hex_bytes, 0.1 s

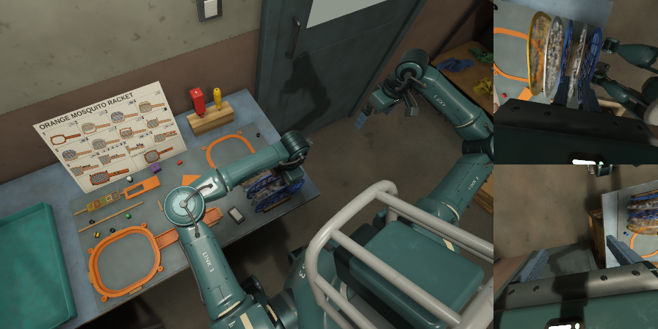R 418 664 511, 0 100 0, -87 0 -48, 110. L 134 778 352, -2 100 2, 47 3 -88, 24. Base. Camera 989, 3 89 46, 100 -3 0

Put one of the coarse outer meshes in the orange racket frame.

8008008008008008000008007FD83E800800800C8D800800800
